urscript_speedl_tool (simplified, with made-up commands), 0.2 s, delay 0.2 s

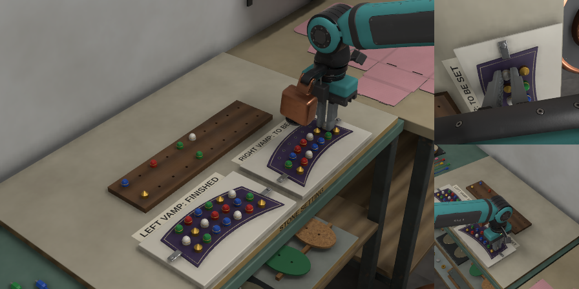R 216 798 1175, 0 100 0, 77 0 -64, 13. Camera 1648, -2 59 81, 100 3 0

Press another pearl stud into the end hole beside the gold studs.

speedl(in_tool([0.000, 0.000, 0.000, -0.02, -0.03, 0.00]), a=5)
rq_move(190)
